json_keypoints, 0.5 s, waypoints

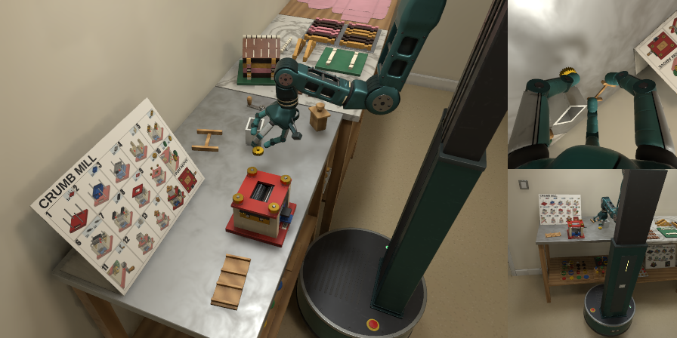R 434 105 945, 52 24 -82, 75 33 57, 46, tips 0 -31 153, 27 16 152, -27 16 152. Base. Camera 89 965 1700, 28 -67 -69, -92 -39 0
{"arm": {"points": [371.9, 77.0, 1043.6, 409.3, 94.3, 926.2, 459.2, 116.2, 964.0], "thumb": [0.0, -31.3, 152.7], "index": [27.2, 15.7, 152.4], "middle": [-27.4, 15.8, 152.2]}, "base": [0.0, 0.0, 0.000]}

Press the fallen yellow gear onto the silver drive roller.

{"arm": {"points": [382.5, 98.9, 1018.4, 433.3, 53.9, 914.0, 476.4, 99.4, 936.6], "thumb": [0.0, -31.6, 152.8], "index": [27.0, 15.5, 152.5], "middle": [-27.6, 16.2, 152.3]}}
